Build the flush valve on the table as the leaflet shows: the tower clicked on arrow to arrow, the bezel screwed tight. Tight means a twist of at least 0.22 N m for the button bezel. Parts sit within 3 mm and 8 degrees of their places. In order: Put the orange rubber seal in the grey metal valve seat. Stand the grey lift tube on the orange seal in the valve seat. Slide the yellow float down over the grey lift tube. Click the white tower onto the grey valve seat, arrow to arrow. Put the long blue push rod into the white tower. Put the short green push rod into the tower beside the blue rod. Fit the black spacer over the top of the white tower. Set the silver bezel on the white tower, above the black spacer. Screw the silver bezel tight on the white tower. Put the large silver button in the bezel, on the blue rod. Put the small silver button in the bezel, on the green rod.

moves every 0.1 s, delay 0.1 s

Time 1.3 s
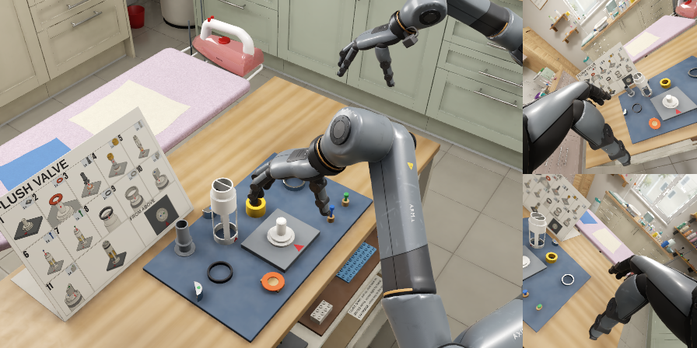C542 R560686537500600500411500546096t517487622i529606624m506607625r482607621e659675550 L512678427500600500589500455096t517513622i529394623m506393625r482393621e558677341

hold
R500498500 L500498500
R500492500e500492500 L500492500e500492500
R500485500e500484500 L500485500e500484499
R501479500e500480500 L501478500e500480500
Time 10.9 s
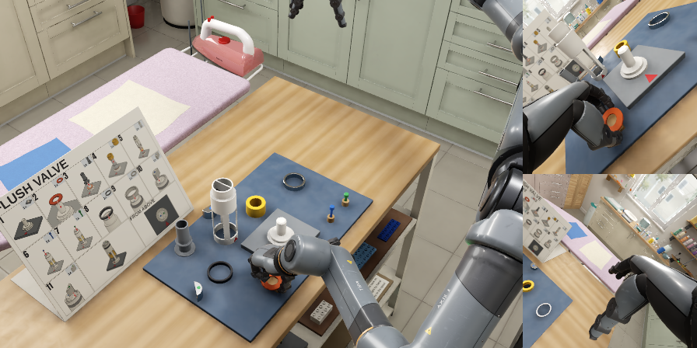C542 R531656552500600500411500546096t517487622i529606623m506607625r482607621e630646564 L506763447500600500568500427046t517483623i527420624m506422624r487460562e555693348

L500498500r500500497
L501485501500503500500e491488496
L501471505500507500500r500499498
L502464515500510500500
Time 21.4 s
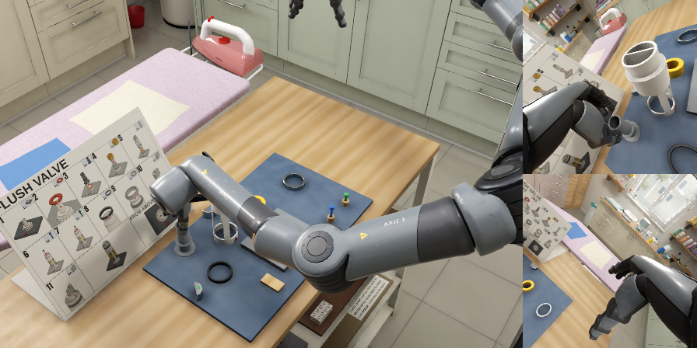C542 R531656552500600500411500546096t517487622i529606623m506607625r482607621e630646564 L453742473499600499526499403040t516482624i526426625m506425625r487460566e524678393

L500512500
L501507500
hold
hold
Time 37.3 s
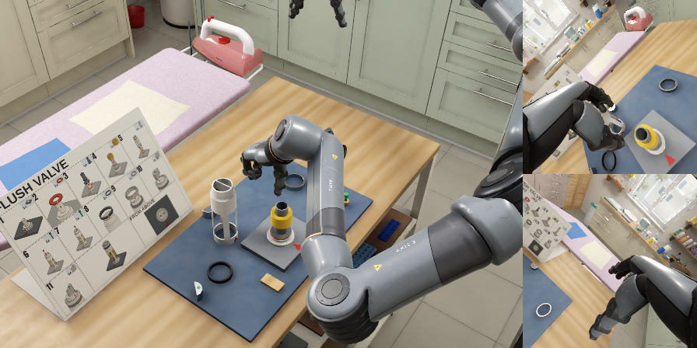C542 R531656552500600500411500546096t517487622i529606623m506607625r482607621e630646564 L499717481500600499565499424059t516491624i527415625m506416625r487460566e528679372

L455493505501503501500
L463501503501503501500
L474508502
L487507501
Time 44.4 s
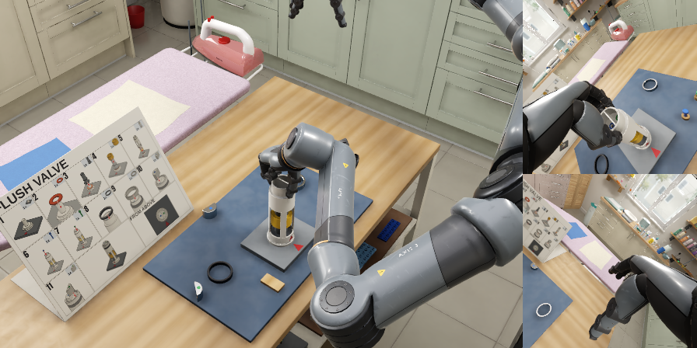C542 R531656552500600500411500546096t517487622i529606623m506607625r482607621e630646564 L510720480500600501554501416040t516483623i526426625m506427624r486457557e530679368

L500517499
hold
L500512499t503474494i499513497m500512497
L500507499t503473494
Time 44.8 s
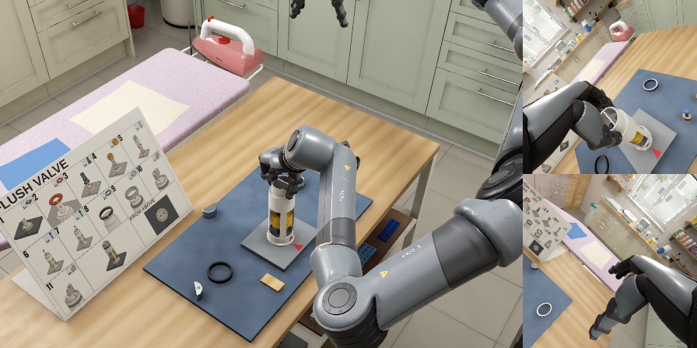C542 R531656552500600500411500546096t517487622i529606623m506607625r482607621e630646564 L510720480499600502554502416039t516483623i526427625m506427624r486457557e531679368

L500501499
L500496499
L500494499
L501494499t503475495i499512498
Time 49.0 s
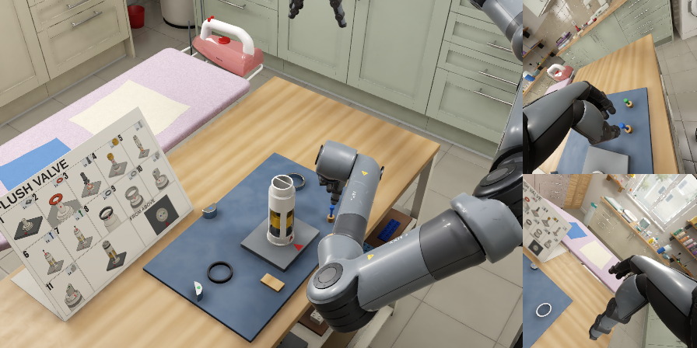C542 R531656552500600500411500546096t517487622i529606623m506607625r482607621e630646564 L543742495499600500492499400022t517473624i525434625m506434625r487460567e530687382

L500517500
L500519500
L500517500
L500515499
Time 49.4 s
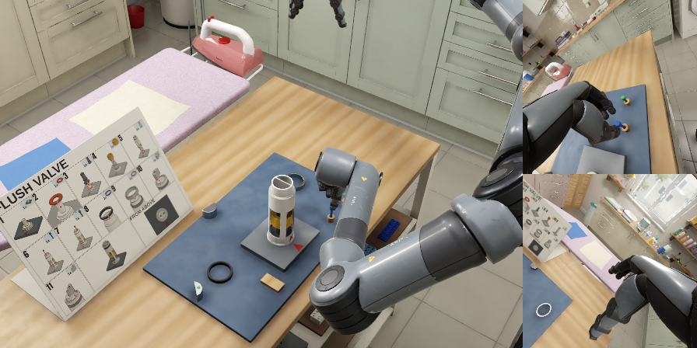C542 R531656552500600500411500546096t517487622i529606623m506607625r482607621e630646564 L542748495499600499492499400022t517473624i525434625m506434625r487460567e532689382

L500513500
L500508500
hold
hold
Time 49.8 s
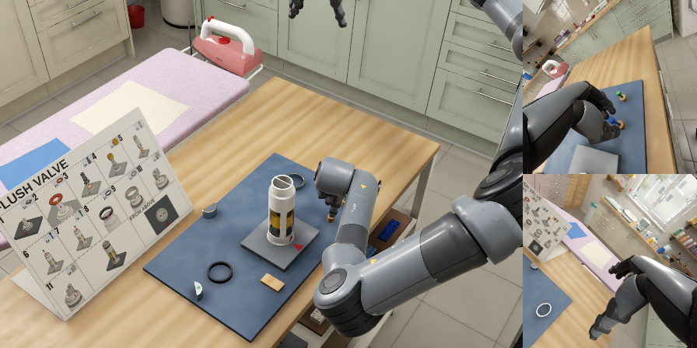C542 R531656552500600500411500546096t517487622i529606623m506607625r482607621e630646564 L543753495499600500492499400022t517473624i525434625m506434625r487460567e533691382

Lt500496500i500502500m500503500
Lt500494500i500504500m500505500
Lt500494500i500505500m500506500
Lt500494500i500505500m500506500
Li500505500
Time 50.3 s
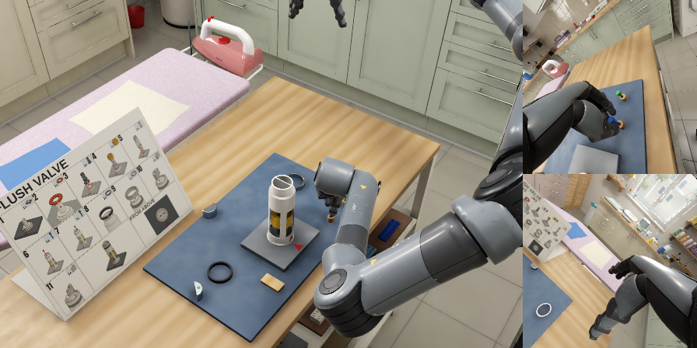C542 R531656552500600500411500546096t517487622i529606623m506607625r482607621e630646564 L543753495499600500492500400013t517468624i525437625m506439625r487460567e533691382

Lt500497499i500501500m500502499r500500499
Lt501493498i500503499m500503498r500500498
Lt500499500i500502500m500501500r500500499
Lt500498500i500502500m500501500
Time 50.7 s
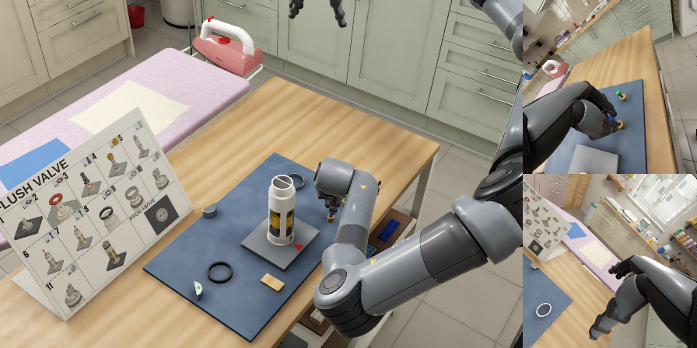C542 R531656552500600500411500546096t517487622i529606623m506607625r482607621e630646564 L543753495499600500492499400005t517463623i525441624m506443624r487460566e533691382

Lt500494498i500504499m500503499r500500499
Lt501490497i500504498m500504498r500500497
L500497500t501494498i500503499m500502499
L500483500t501496498m500502499r500500497
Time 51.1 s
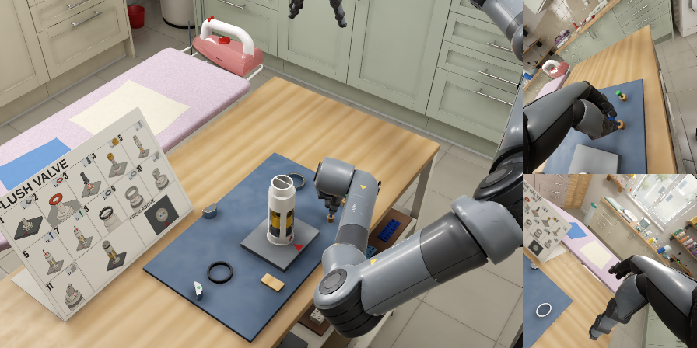C542 R531656552500600500411500546096t517487622i529606623m506607625r482607621e630646564 L542753495499600500492499400003t517462623i525442625m506443624r487460565e533691382

L500467500r500500497
L499454499
L499448499t500495499r500500497
L497445498
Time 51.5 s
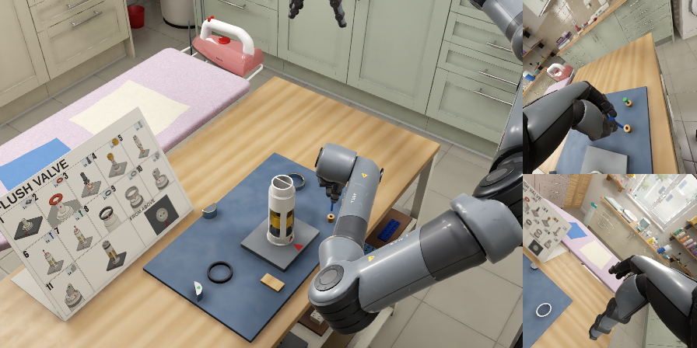C542 R531656552500600500411500546096t517487622i529606623m506607625r482607621e630646564 L542741494499600500492500400004t517463623i525441625m506443624r487460561e530686381

L494446497
L491447496r500499499e487471496
L488448493e488469495
L482451490e491469491
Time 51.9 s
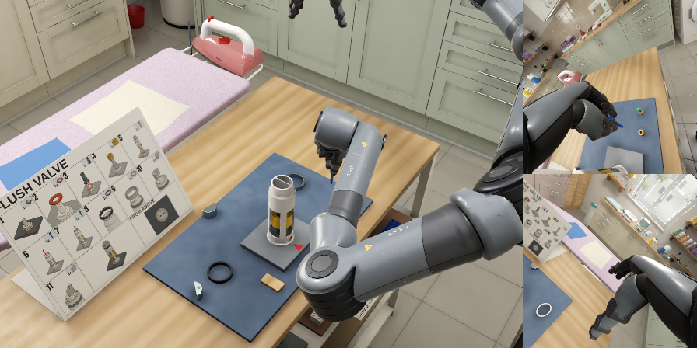C542 R531656552500600500411500546096t517487622i529606623m506607625r482607621e630646564 L540717493499600500492500400004t517463623i525441625m506443624r487460559e525675380

L476456486
L466470481
L457484476
L454497474
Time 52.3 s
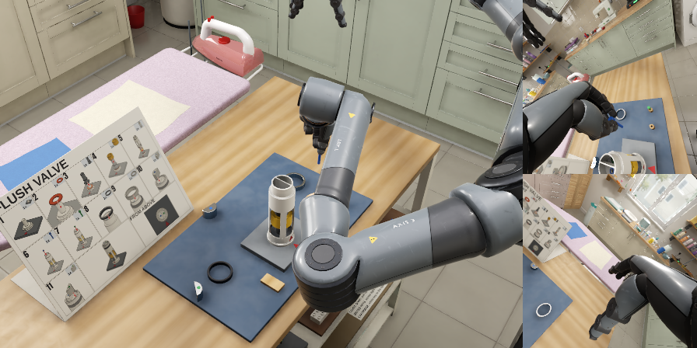C542 R531656552500600500411500546096t517487622i529606623m506607625r482607621e630646564 L529699487499600500492499400004t517463623i525441625m506443624r487459558e522663374

L455506475
L468516482
L482521490
L493516496500500500500
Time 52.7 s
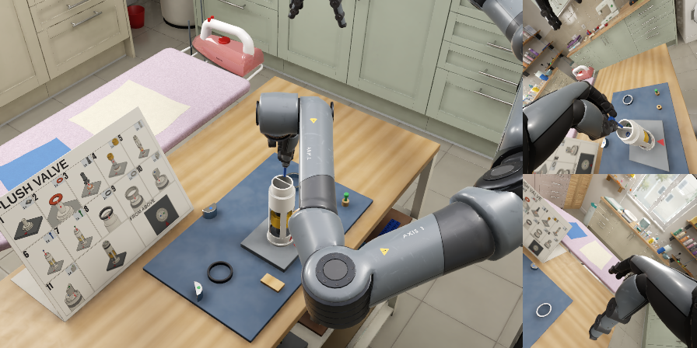C542 R531656552500600500411500546096t517487622i529606623m506607625r482607621e630646564 L511701477500600500492500400004t517463623i525441625m506443624r487459558e525661366

hold
hold
hold
L500505500501500499500
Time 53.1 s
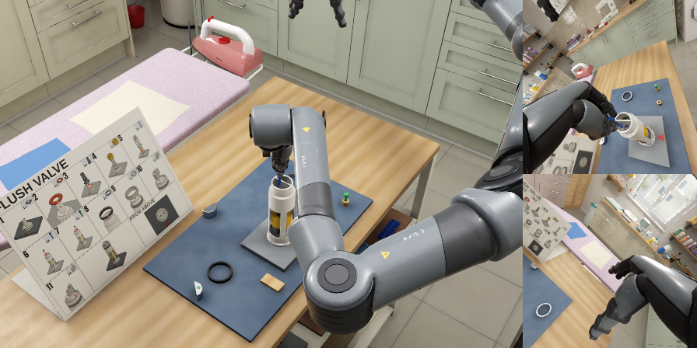C542 R531656552500600500411500546096t517487622i529606623m506607625r482607621e630646564 L509705477500600500492500400004t517463623i525441625m506443624r487459558e525663366

L500511500502500498500
L501514500
L501513501
L500513500
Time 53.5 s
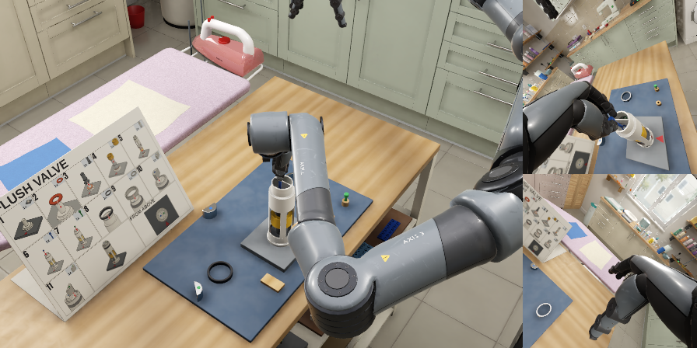C542 R531656552500600500411500546096t517487622i529606623m506607625r482607621e630646564 L509709477502600501492501400004t517463623i525441625m506443624r487459558e526665365

L500512500
L500508500
hold
hold
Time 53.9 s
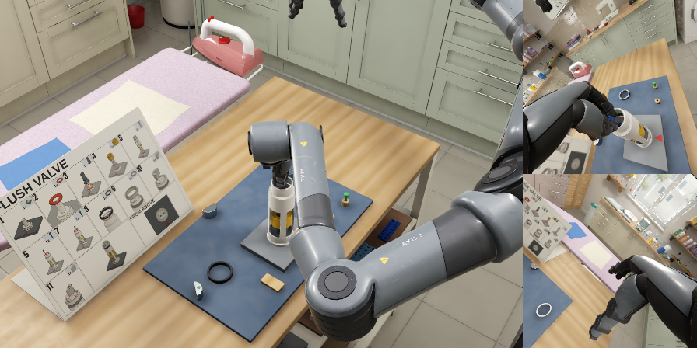C542 R531656552500600500411500546096t517487622i529606623m506607625r482607621e630646564 L509714477502600501492501400004t517463623i525441625m506443624r487459558e527667365

hold
Lt500498499i500502499m500501499
Lt499500500i500501500m500501500
Lt500501500i500499500m500499500
Lt500501500i500498500m500498500
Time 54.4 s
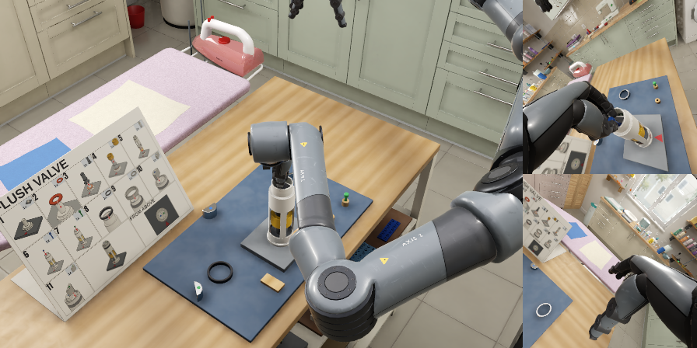C542 R531656552500600500411500546096t517487622i529606623m506607625r482607621e630646564 L509714477502600501492501400005t516463623i525441625m506443624r487459558e527667365

Lt500502500i500497500m500497500
Lt500503500i500497500m500497500
Lt500506500i500495500m500494500r500501503
Lr500501505
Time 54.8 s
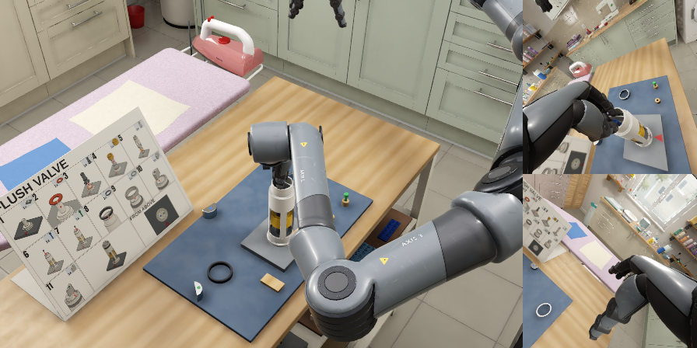C542 R531656552500600500411500546096t517487622i529606623m506607625r482607621e630646564 L509714477502600501492501400010t516466623i525439625m506440624r487459558e527667365

Lr500501506
Lt501502500r500500505
hold
Lt500501500
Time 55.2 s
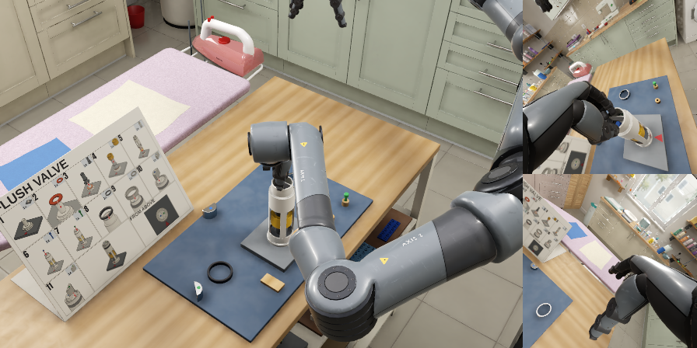C542 R531656552500600500411500546096t517487622i529606623m506607625r482607621e630646564 L509714477501600501492501400019t516470623i525435625m506435624r487460565e527667365

Lr500500501
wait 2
L510493507t500501500i500499500m500499500
L521489516500501500500
L532495524500503500500
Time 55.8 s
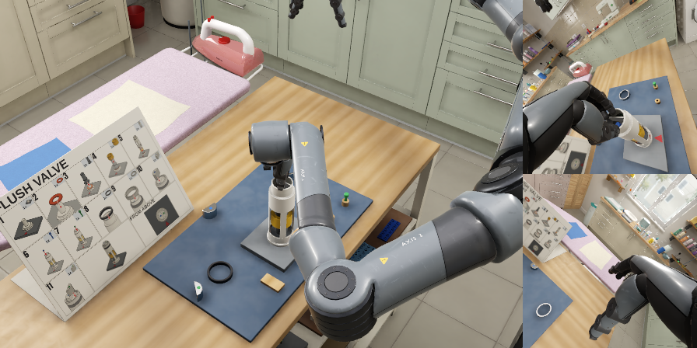C542 R531656552500600500411500546096t517487622i529606623m506607625r482607621e630646564 L511713478502600501492501400020t517471623i525434625m506435624r487460566e526667366

L538505528500503500500
L541512530499503501500
L540515531
L540516530500502500500
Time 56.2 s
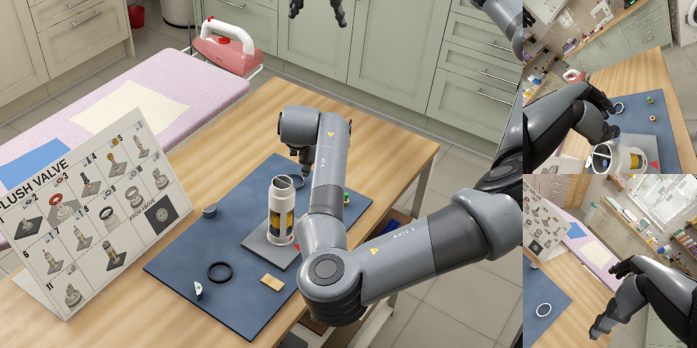C542 R531656552500600500411500546096t517487622i529606623m506607625r482607621e630646564 L526714489501600500488501401022t517472623i525434625m506434624r487460566e524671375

L539518529500503500500
L536524527500503501500
L533530525500503501500
L527537519500503500500
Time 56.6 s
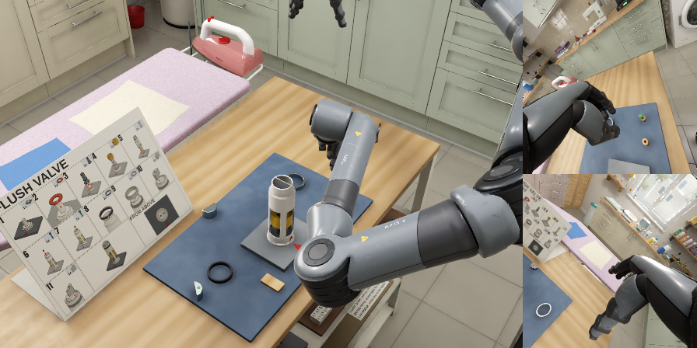C542 R531656552500600500411500546096t517487622i529606623m506607625r482607621e630646564 L543722502500600500484500401022t517472623i525434625m506434624r487460566e525680389

L520543514501502500500
L512542508501502501500e510516509
L506535504
L502520501500501500500
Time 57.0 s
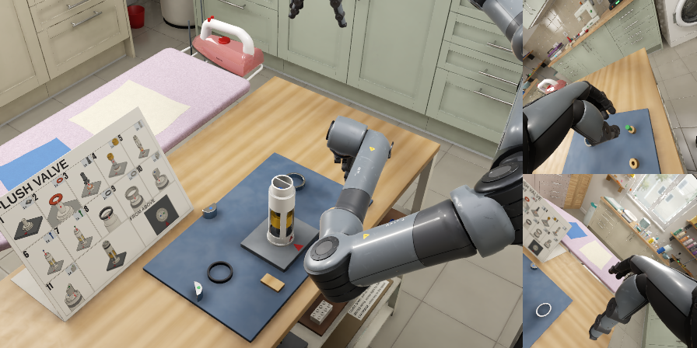C542 R531656552500600500411500546096t517487622i529606623m506607625r482607621e630646564 L552739508499600500480500402022t517472623i525434625m506434624r487460566e530688397

hold
hold
hold
hold
L499509500
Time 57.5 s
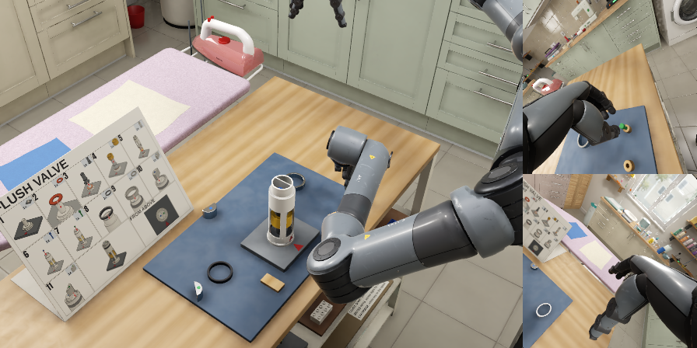C542 R531656552500600500411500546096t517487622i529606623m506607625r482607621e630646564 L553744509499600500480500402022t517472623i525434625m506434624r487460566e531690397

L499517500
L500519500
L500517500
L500516500
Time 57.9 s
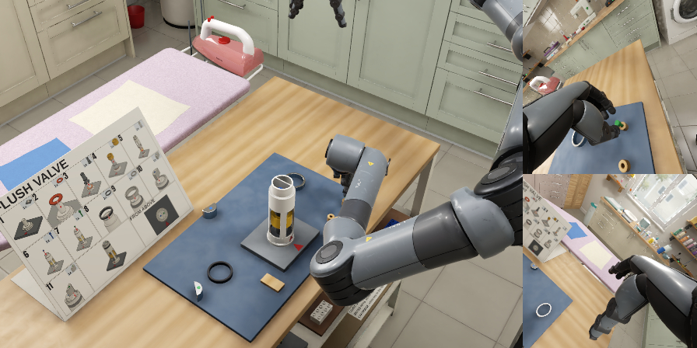C542 R531656552500600500411500546096t517487622i529606623m506607625r482607621e630646564 L553751509499600499479499402022t517472623i525434625m506434624r487460566e533692397

L500514500
L500508499
hold
hold
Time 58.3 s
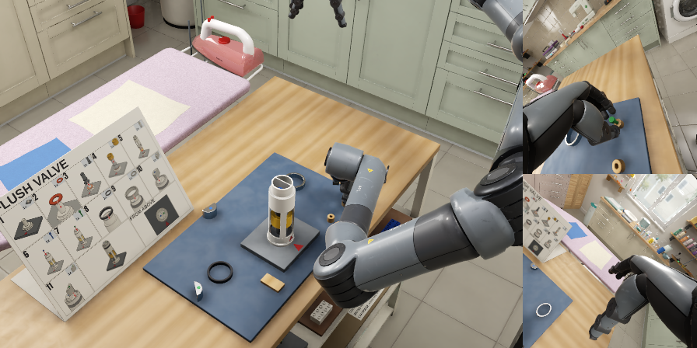C542 R531656552500600500411500546096t517487622i529606623m506607625r482607621e630646564 L553756509499600500479499402022t517472623i525434625m506434624r487460566e534694398

Lt500498500i500503500m500502500
Lt500496500i500505500m500504500
Lt500496500i500505500
Lt500496500i500505500m500504500
Lt500496500i500505500m500504500
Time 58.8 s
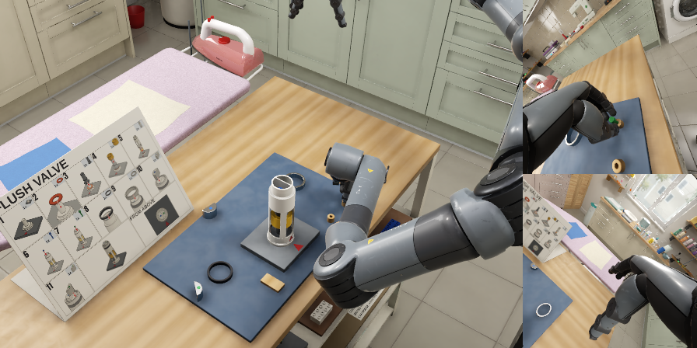C542 R531656552500600500411500546096t517487622i529606623m506607625r482607621e630646564 L553756509499600500479500402014t517469623i525439625m506438624r487460566e534694397

Lm500504500
Lt500501500i500501500m500499500
Lt501496499i500503499m500501499r500500499
Lt501493498i500505499m500503499r500500497
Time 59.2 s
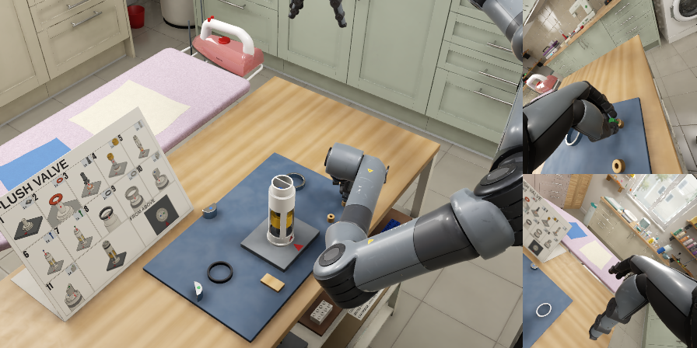C542 R531656552500600500411500546096t517487622i529606623m506607625r482607621e630646564 L553756509499600500479500402008t517466623i524442625m506441624r487460566e534694397

Lt500496499i500503499m500502500
Lr500500497
Lt500497499i500503499m500501500r500500497
Lt501495499m500502499r500500497
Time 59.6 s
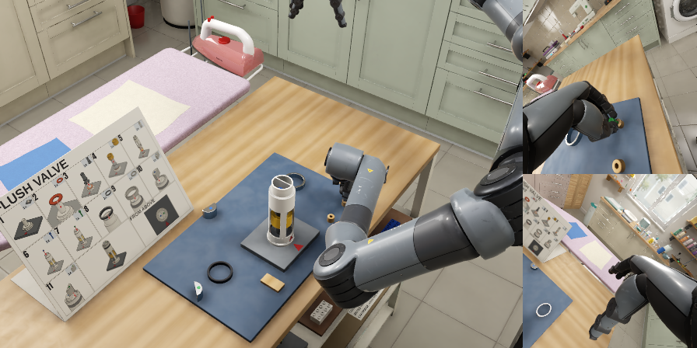C542 R531656552500600500411500546096t517487622i529606623m506607625r482607621e630646564 L553756509499600500479500402005t516464623i524443624m506442624r487460563e534694398

Li500504499r500500497
hold
L500497500r500499498
L500486500
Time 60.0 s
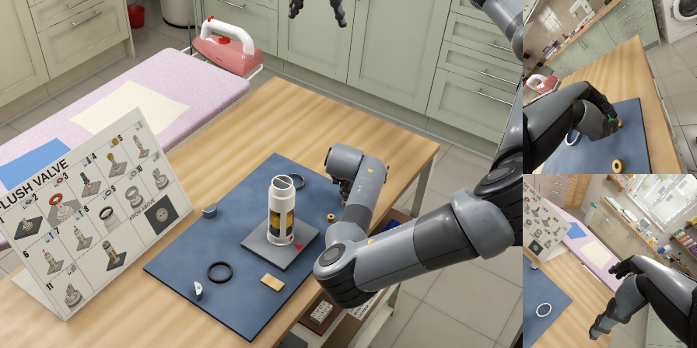C542 R531656552500600500411500546096t517487622i529606623m506607625r482607621e630646564 L553756509499600500479500402004t517464623i524443625m506443624r487460560e534694398

L497473498t501496499r500499499
L489464492m500501500r500499500
L481461486
L476461482
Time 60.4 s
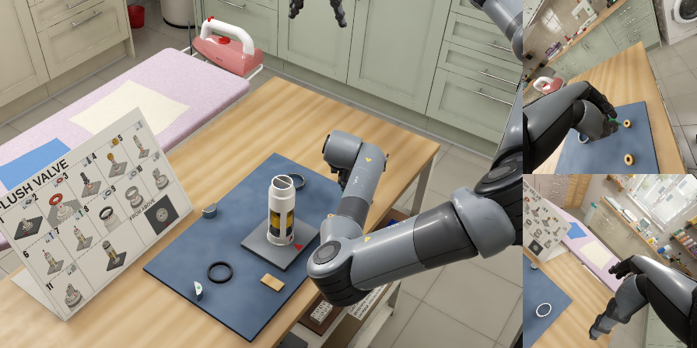C542 R531656552500600500411500546096t517487622i529606623m506607625r482607621e630646564 L549743507499600500480500402004t517464623i524443625m506443624r487458559e531690395

L473464480m500502499
L471466480t501495499
L471466480
L471466479r500500499
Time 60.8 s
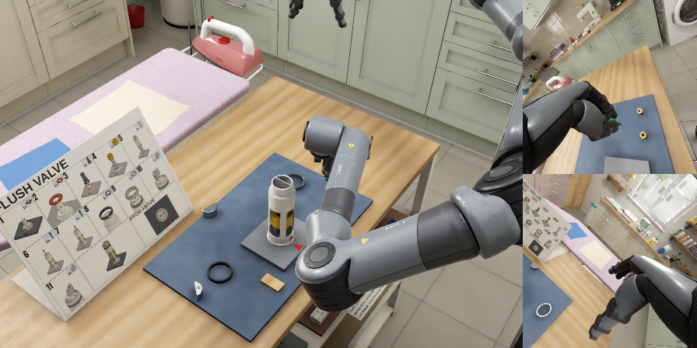C542 R531656552500600500411500546096t517487622i529606623m506607625r482607621e630646564 L537728498499600500480500402004t517464623i524444625m506443624r487458559e526679386

L471467479i500504499
L471468479e495473482
L470468479500500500500
L469469479
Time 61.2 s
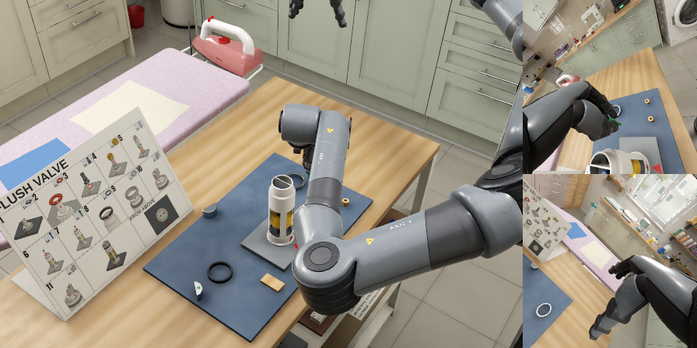C542 R531656552500600500411500546096t517487622i529606623m506607625r482607621e630646564 L524713489499600500480500402004t517464623i524444625m506443624r487458558e523668377

L470474479t500496499m500501500r500500501
L477490484
L486505490r500500502
L494508496t501496499i500503499
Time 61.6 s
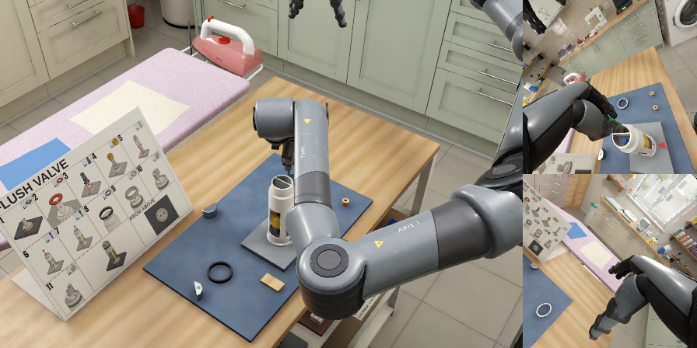C542 R531656552500600500411500546096t517487622i529606623m506607625r482607621e630646564 L513706481499600500480500402004t516464623i524444625m506443624r487458559e523661371

hold
L500501500
hold
hold
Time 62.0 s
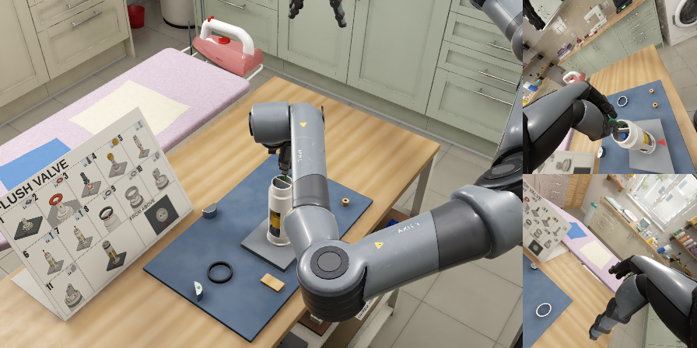C542 R531656552500600500411500546096t517487622i529606623m506607625r482607621e630646564 L512708481499600500480499402004t517464623i524444625m506443624r487458560e523662370

L501504500
L501508500500500501500
L501510500
L501510500500500501500
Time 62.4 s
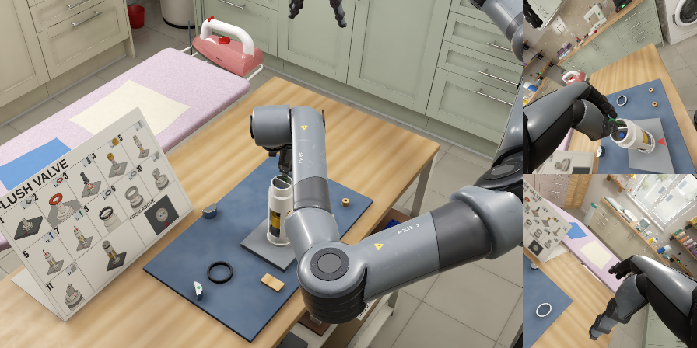C542 R531656552500600500411500546096t517487622i529606623m506607625r482607621e630646564 L512710481499600500480499402004t517464623i524444625m506443624r487458560e524663370

L501510500
L500509500
hold
hold
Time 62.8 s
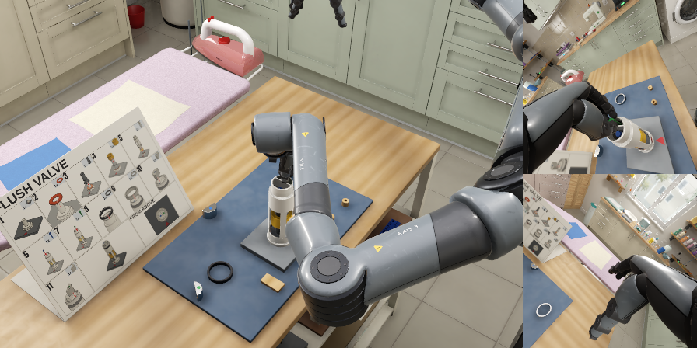C542 R531656552500600500411500546096t517487622i529606623m506607625r482607621e630646564 L512714481498600499480499402004t517464623i524444625m506443624r487458560e524665370

hold
L501500500t501497499i500502499
Lt500499500i500501500
Lt500501500i500499500m500499500
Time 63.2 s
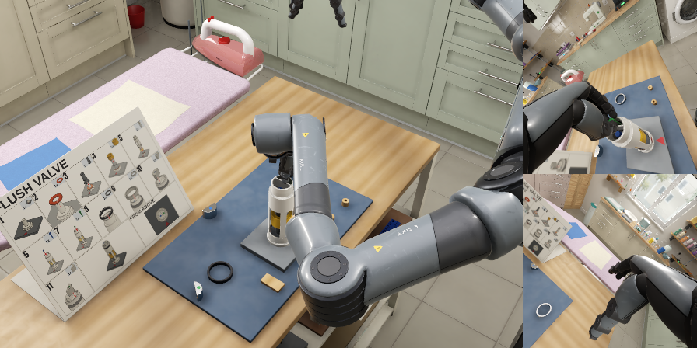C542 R531656552500600500411500546096t517487622i529606623m506607625r482607621e630646564 L512714481498600500480499402005t517465623i524443625m506443624r487458560e524665370

L500500500t500501500i500499500m500498500
Lt500502500i500498500m500497500
Lt500503500i500497500m500497500
Lt500506500i501493500m500494500r500500501
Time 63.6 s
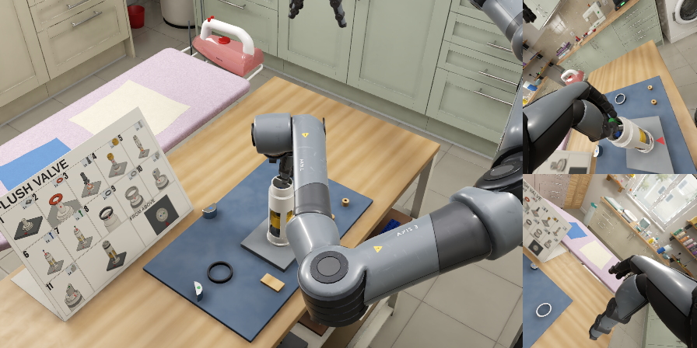C542 R531656552500600500411500546096t517487622i529606623m506607625r482607621e630646564 L512714481498600500480499402009t516466624i525442625m506441624r487458560e524665370

Lt500504500r500501504
Lt500503500r500501505
Lr500501504
Lr500501503
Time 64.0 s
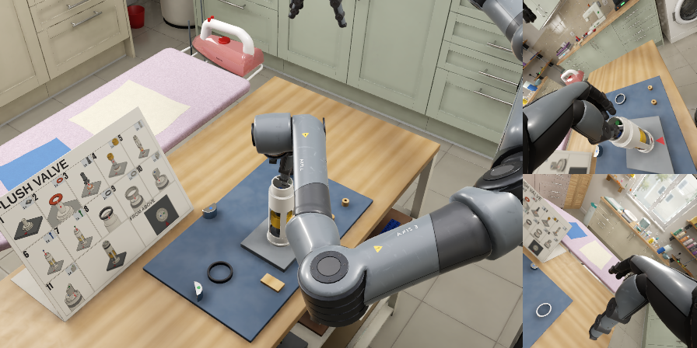C542 R531656552500600500411500546096t517487622i529606623m506607625r482607621e630646564 L512714481498600500480499402019t516471624i525435625m506436624r487459564e524665370

hold
hold
L491491493500494500500t500505500i501495500m500494501
L480484486500487500500t500511500i501489500m500489501
L470486478500481500500t500515500i501485500m500485500
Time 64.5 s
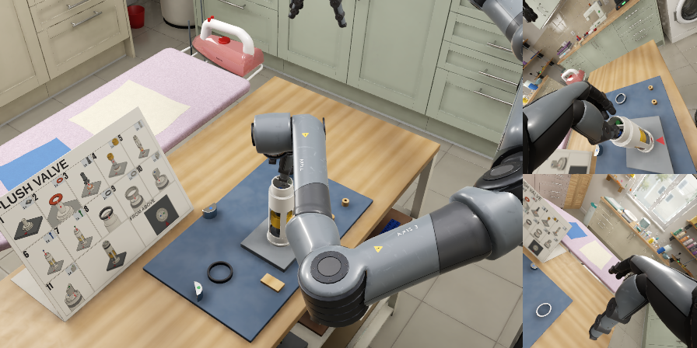C542 R531656552500600500411500546096t517487622i529606623m506607625r482607621e630646564 L511713480498600499483499401022t516472624i525434625m506434624r487460566e524664369

L462492472500478500500t500517500i502483500m500483500
L458497469500477500500t500516500i501485500m500485500
L459503470500478500500
L462513473500477500500e507497487
